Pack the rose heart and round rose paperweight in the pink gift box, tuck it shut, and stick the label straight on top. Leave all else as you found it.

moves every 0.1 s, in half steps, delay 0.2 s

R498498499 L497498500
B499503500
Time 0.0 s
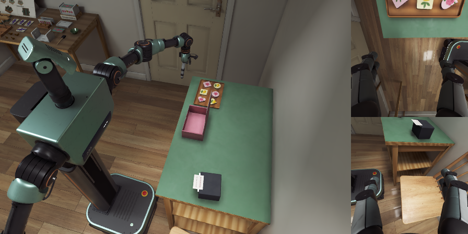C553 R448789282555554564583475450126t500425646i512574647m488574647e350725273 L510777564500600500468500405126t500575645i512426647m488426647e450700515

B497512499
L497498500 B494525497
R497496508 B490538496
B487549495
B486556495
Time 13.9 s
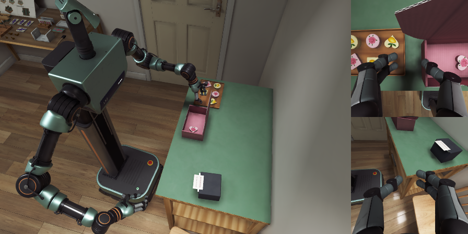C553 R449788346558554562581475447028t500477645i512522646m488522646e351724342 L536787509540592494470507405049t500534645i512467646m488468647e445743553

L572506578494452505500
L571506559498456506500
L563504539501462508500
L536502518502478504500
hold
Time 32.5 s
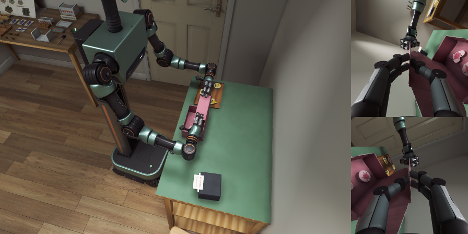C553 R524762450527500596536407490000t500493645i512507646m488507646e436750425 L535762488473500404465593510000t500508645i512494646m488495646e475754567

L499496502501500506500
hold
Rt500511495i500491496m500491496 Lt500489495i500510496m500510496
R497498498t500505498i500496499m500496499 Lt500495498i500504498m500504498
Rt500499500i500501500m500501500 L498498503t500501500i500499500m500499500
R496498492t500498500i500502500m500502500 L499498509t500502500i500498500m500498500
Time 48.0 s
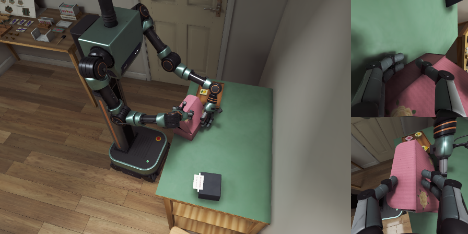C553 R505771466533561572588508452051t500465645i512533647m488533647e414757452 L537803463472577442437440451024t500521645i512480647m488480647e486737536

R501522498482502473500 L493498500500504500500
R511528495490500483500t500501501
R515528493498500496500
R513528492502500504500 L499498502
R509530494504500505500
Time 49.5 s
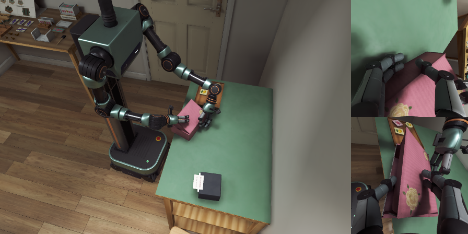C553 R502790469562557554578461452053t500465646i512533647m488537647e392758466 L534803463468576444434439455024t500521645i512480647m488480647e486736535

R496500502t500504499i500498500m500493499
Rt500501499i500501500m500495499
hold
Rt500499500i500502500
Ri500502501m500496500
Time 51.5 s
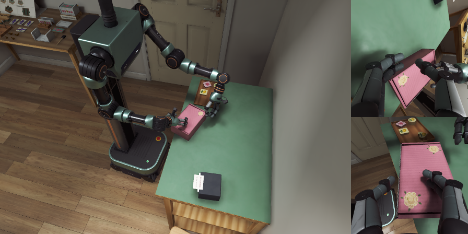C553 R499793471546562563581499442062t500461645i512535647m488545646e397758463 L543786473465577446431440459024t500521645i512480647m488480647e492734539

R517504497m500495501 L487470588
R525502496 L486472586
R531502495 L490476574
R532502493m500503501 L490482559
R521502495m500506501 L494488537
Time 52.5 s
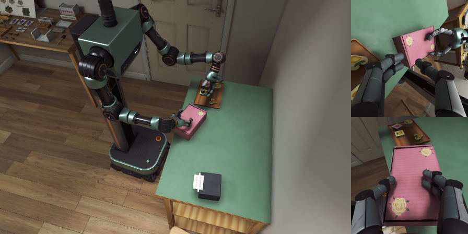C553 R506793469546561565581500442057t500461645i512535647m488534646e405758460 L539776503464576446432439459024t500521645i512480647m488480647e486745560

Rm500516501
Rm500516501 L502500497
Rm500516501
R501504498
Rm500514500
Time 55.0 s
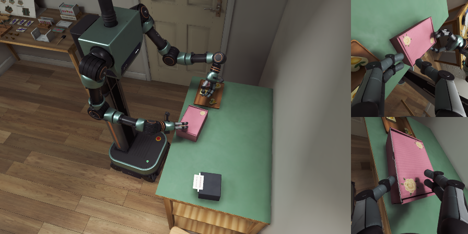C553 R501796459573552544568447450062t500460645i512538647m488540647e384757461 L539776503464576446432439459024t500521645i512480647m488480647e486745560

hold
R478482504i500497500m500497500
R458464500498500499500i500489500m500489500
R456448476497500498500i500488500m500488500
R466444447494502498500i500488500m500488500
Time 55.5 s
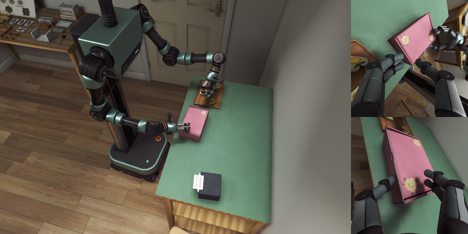C553 R503795458573552544568447450061t500460645i512538647m488539647e385757460 L539776503464576446432439459024t500521645i512480647m488480647e486745560

R484460418485504497500m500492500
R499486401479506495500t500506499i500499499m500498499
R508500395476508493500t500503500i500497500m500497500
R508504395475508494500t500511500i500496500m500495500
R505504396475508494500t500511500
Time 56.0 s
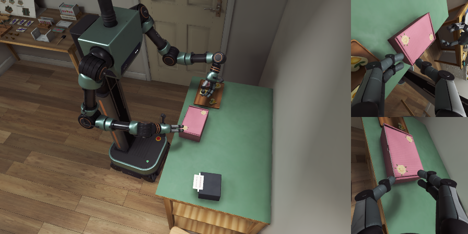C553 R496785443575555537566441454046t500461645i512525647m488525647e375753442 L539776503464576446432439459024t500521645i512480647m488480647e486745560

R504504393473510493500t500512500i500497500
R506504394471510492500t500501500
R508504395470508494500t500502499i500495499m500496499
R507504393472508495500t500502500i500501500m500499500
R508504395473508493500t500504499i500498499m500498499
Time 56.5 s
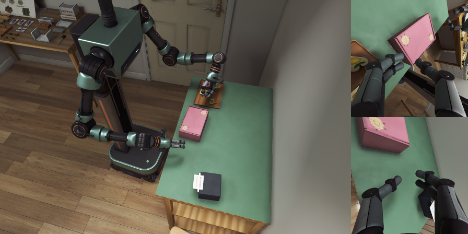C553 R498787415580557518559428464029t500475645i512521646m488520647e374747424 L539776503464576446432439459024t500521645i512480647m488480647e486745560

R508504395473508493500t500506499i500497499m500496499
R506504397473508493500t500500501i500501500m500501500
R508502395473508493500t500501500i500499500m500499500
R508504398475508494500t500500501i500502501m500503501
R506504409478508497500t500501500i500499500m500501500
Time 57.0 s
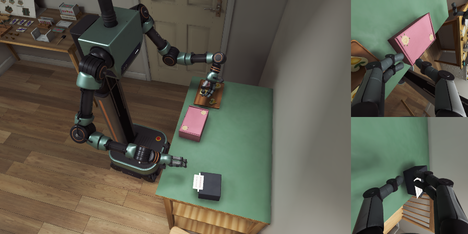C553 R500788386584554499553418480022t500478644i512518646m488517646e378742413 L539776503464576446432439459024t500521645i512480647m488480647e486745560

R503504426482506497500t500505499i500497499m500498499
R502502460490504498500t500501500i500501500m500501500
Ri500502501m500502501
R499498502
Rt500499501
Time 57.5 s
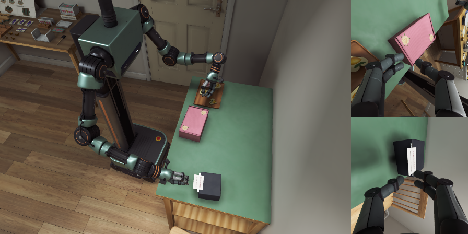C553 R502789365585550486549413492020t500480644i512517646m488518646e384741409 L539776503464576446432439459024t500521645i512480647m488480647e486745560

R502498501
R514508498
R527516492
R535518493
R533516494
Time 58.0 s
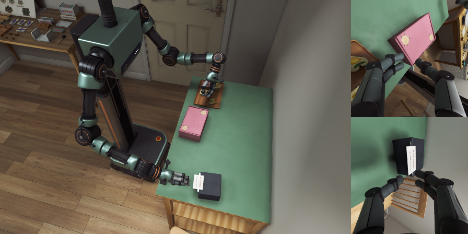C553 R503790364585550486549413491024t500479646i512520647m488520647e385742410 L539776503464576446432439459024t500521645i512480647m488480647e486745560

R528514498
R523512499
R513506499
hold
hold
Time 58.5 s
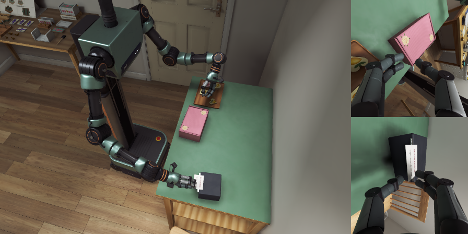C553 R511795362586550486549413491024t500479646i512520647m488520647e397745413 L539776503464576446432439459024t500521645i512480647m488480647e486745560

hold
R498498503t500506500i500495500m500494500
R500498507
Rt500506500i500495500m500494500
R501496506t500506500i500494500m500494500
R500494503501498506500t500506500i500495500m500494500
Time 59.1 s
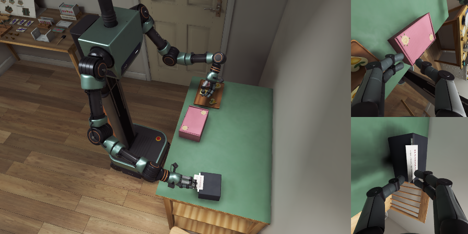C553 R512796363585550486549413491016t500483646i512517647m488516647e398746413 L539776503464576446432439459024t500521645i512480647m488480647e486745560

R500490503503498517500t500506500i500494500m500494500
R503486502503500527500t500506500i500494500m500494500
R504486501505500535500t500505500i500494500m500494500
R507486500505500538500t500501499i500499499m500498499
R507488500507500539500t500509495i500493496m500492496
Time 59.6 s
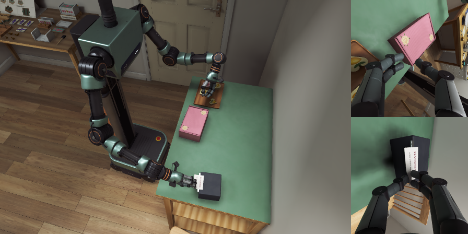C553 R513795363580559487558419491000t500491646i512509647m488508647e399745412 L539776503464576446432439459024t500521645i512480647m488480647e486745560

R507488500506502533500t500519489i500486493m500485492
R503486500504502525500t500524485i500482490m500481489
R499482502502500518500t500523486i500483491m500481490
R497480500501500513500
R494476501501500508500
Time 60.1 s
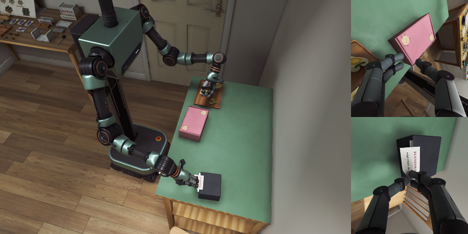C553 R514793363559580490579440486000t500494645i512506646m488506646e411742410 L540776503464576446432439459024t500521645i512480647m488480647e486745560

R492478501501500506500i500483492
R496490502
hold
hold
hold
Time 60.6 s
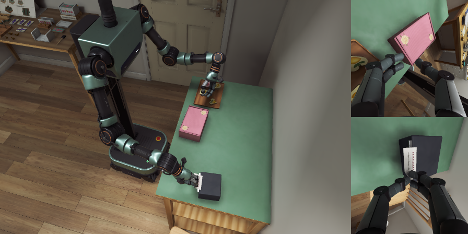C553 R513789363552585491584447486000t500495644i512506646m488506646e415741409 L539776503464576446432439459024t500521645i512480647m488480647e486745560

hold
hold
R498496503
hold
hold
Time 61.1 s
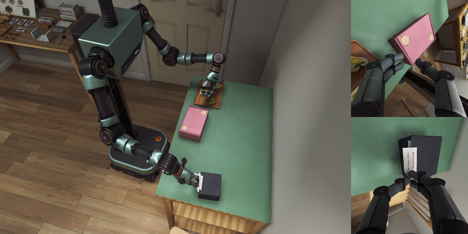C553 R514790363552585491584447486000t500494644i512506646m488506646e415741410 L539776503464576446432439459024t500521645i512480647m488480647e486745560

hold
R500472503501500508500
R501446508502500518500
R507436535499506522500
R511450569498510523500
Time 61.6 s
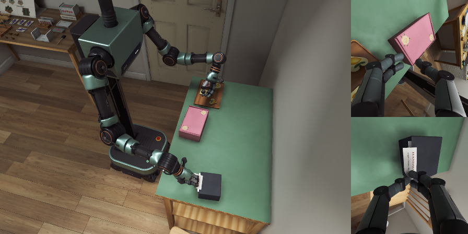C553 R514788363550586492585449486000t500494644i512506646m488506646e416741409 L539776503464576446432439459024t500521645i512480647m488480647e486745560

R515464596495512521500
R517476605496512517500
R515490611499508509500
R513498610502504501500
R512500608504502498500
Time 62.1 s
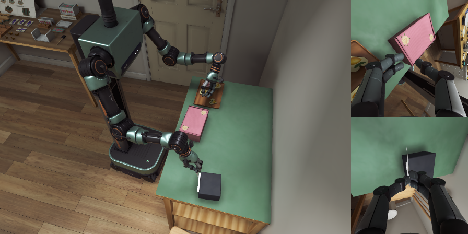C553 R517777380534593487591464479000t500494644i512506646m488506646e427744419 L539776503464576446432439459024t500521645i512480647m488480647e486745560

R510500605507500497500
R508498593508498499500
R505500577507498500500
R503498541
R500500514502500501500
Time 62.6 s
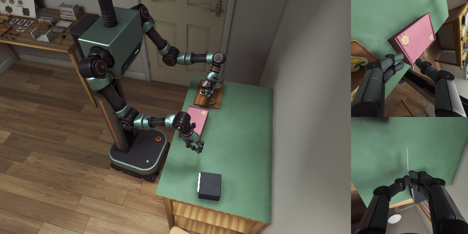C553 R520777407533594490591465477000t500494644i512506646m488506646e431750440 L539776503464576446432439459024t500521645i512480647m488480647e486745560

hold
R497498498
B500501500
B499507498
B496518494
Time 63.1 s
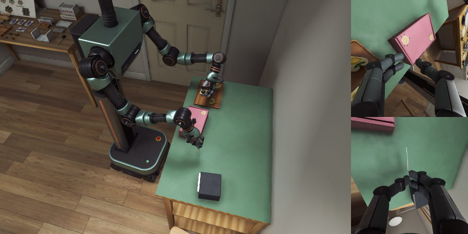C553 R521777413533594492591466476000t500494644i512506646m488506646e432751444 L539776503464576446432439459024t500521645i512480647m488480647e486745560

B493531490
B490543487
B488552485
B487560482
B486565480
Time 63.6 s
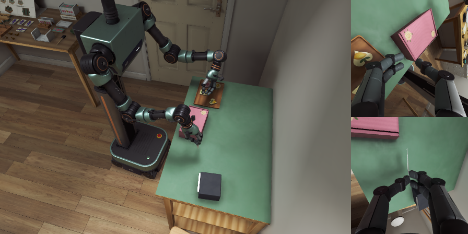C553 R520777420533594491590466474000t500495644i512506646m488506646e432751455 L540776510463577448431440461024t500521645i512480647m488480647e489745569

B486564480
B486564480
B488559481
B489552484
B491541487
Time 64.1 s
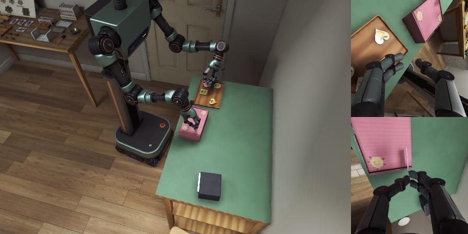C553 R518777446532594488588466468000t500494644i512506646m488506646e432751485 L545776534459576450428439466024t500521645i512480647m488480647e497745596

B493530491
B496517494
hold
hold
hold
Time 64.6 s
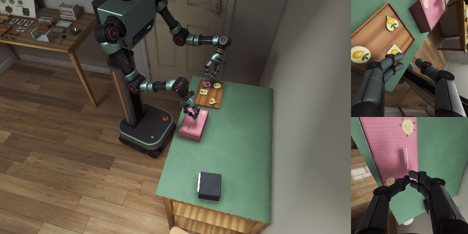C553 R518777462531594487587466464000t500494644i512506646m488506646e434751504 L549776549457576451427439469024t500521645i512480647m488480647e503745612

hold
hold
hold
hold
hold
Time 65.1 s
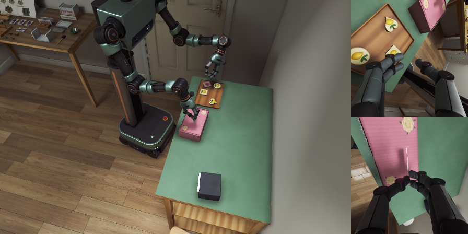C553 R518777461532594487587466464000t500495644i512506646m488506646e434751504 L549776547457576452427439469024t500521645i512480647m488480647e503745612

Rt500521488i500483491m500481490
hold
R499500502
R503520510500496500500
R510542517500492500500
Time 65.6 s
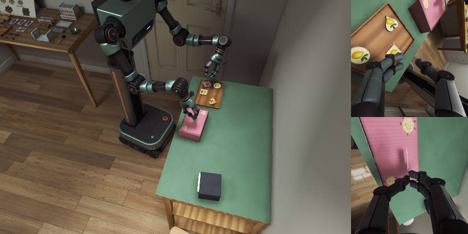C553 R518777461532594487587466464000t500494644i512506646m488506646e434751504 L549776548457576452427439469024t500521645i512480647m488480647e503745612

R508550516
R500540510498496499500
R490526508
R480520508
R478518507
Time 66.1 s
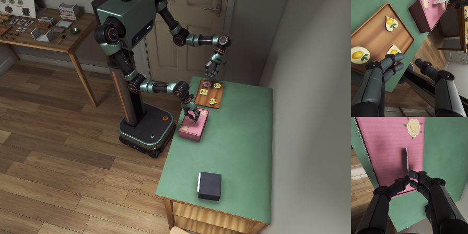C553 R520786463532594488588466468000t500495644i512506646m488506646e433752507 L549776548457576452427439469024t500521645i512480647m488480647e503745612

R481518506
R487522505
R490524503
R493516503
hold
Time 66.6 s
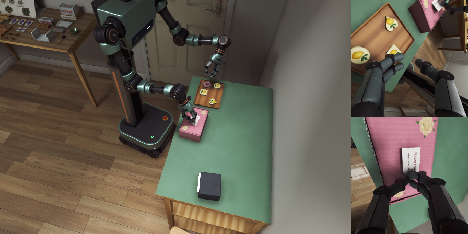C553 R515792465532594488588465468000t500494644i512506646m488506646e428754509 L549776548457576452427439469024t500521645i512480647m488480647e503745612

hold
hold
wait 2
R498500499
hold
hold
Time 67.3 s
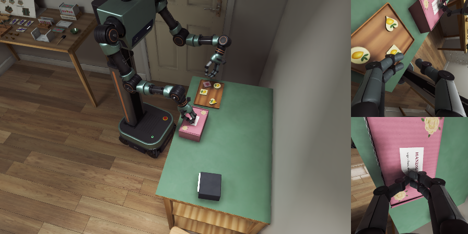C553 R515794465532594488588466468000t500494644i512506646m488506646e427754510 L549776548457576452427439469024t500521645i512480647m488480647e503745612

R507500497510500524500t500512494i500490496m500489495
R513500495518500547500t500501500i500499500m500499500
R518504495520500555500t500499500i500501500m500501500
R516508499518500551500t500497500i500503500m500503500
R506510502511500532500t500496500i500503499m500503499
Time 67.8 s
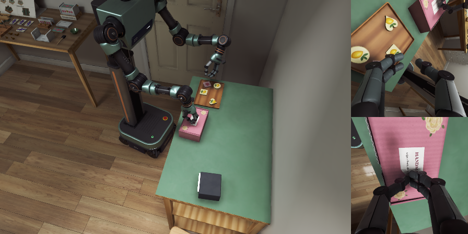C553 R516794465513599496593486466000t500494645i512507646m488506647e437750506 L548776548457576452427440469024t500521645i512480647m488480647e503745612

R497510505505500513500
Rt500497501
R494510505t500496502i500502501m500503501
hold
Rt500495502
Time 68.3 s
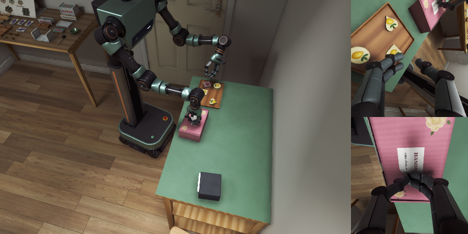C553 R517795464494600502594507466000t500493643i512510645m488509645e450740500 L548776548457576452427439469024t500521645i512480647m488480647e503745612

Rt500492501i500500501m500500501
Rt500486501i500501500m500501500
Rt500487500m500501500
Rt500486500
Rt500484501
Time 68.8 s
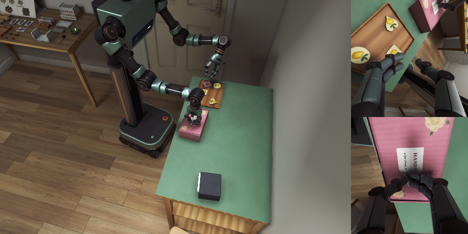C553 R518795464494600502594507466005t500486643i512508645m488508645e451740500 L549776548457576452427439469024t500521645i512480647m488480647e503745612

Rt500483500
Rt500481500i500503502m500503502
Rt500480500i500505503m500505503
hold
Rt500494501
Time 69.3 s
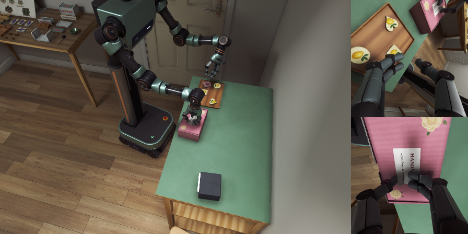C553 R518796465494600502594507466022t500465644i512505642m488504642e450740500 L549776548457576452427439469024t500521645i512480647m488480647e503745612

R497504500t500503501
hold
Rt500504500i500504502
R497504500t500503501i500519504m500519504
R495492504t500511501i500520504m500521504
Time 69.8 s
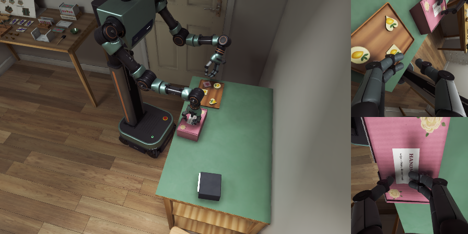C553 R517795465493600502594507466030t500458645i512506643m488505643e450740500 L548776548457576452427439469024t500521645i512480647m488480647e503745612

R490480508500502500500t500512500i500519503m500520503
R485486514500504500500t500508500m500512501
R481498521500506500500t500499500i500502500m500502500
R482510519t500500499i500496499m500496499
R490512510t500501500i500501500m500501500
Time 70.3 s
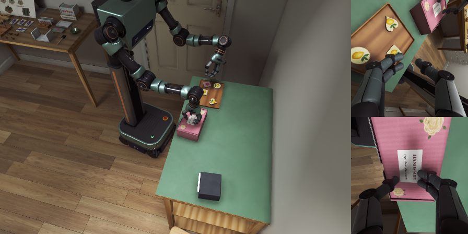C553 R515793467493600503593507464039t500469645i512525646m488525646e449742501 L549776548457576452427439469024t500521645i512480647m488480647e503745612

R499500509t500506500i500499500m500499500
R504490515t500509499i500497500m500497500
R510490527t500510498i500495499m500495499
R514496536t500500501i500503501m500503501
R508506530t500497501i500505501m500505501
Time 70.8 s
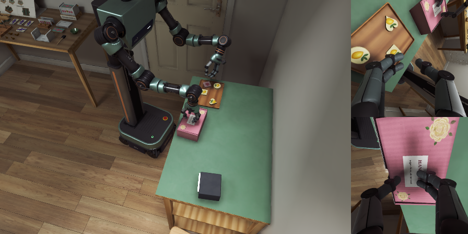C553 R515793470493600503593507463030t500475645i512522646m488522646e448744504 L549776548457576452427439469024t500521645i512480647m488480647e503745612

R502510514
R493500503
R488490504t500499500m500503500
R481492506500500500500i500502500
R477500508i500501500m500501500
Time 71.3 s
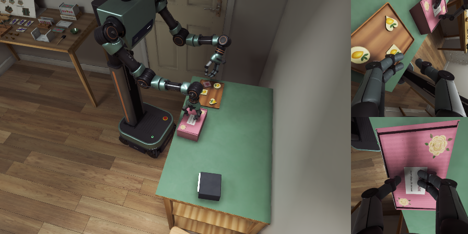C553 R516794475493600502593507463035t500473645i512525647m488525647e449744508 L548776548457576452427439469024t500521645i512480647m488480647e503745612

R480508508
R489510505
R493500503
R488492504
R481492506
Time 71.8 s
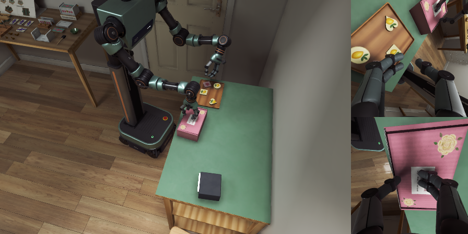C553 R513794477494600502593506463036t500473645i512526646m488526646e445746510 L548776548457576452427439469024t500521645i512480647m488480647e503745612

R476498510
R480508508
R490510503
R495500494
R492490484
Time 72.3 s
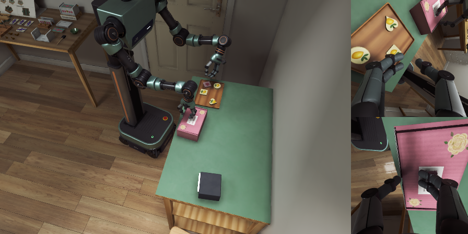C553 R509794478494600502593507463036t500473645i512526646m488526646e442749512 L548776548457576452427439469024t500521645i512480647m488480647e503745612

R488492472
R485498462
R485508472
R492510487
R497500500
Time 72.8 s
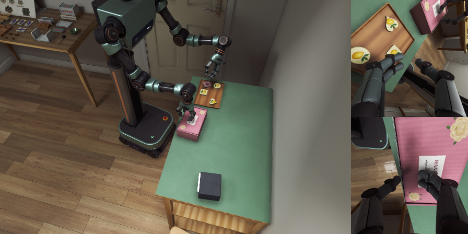C553 R506794472493600502593507463036t500473645i512526647m488526646e441749508 L549776548457576452427439469024t500521645i512480647m488480647e503745612

R496490502
R497488500
hold
hold
hold
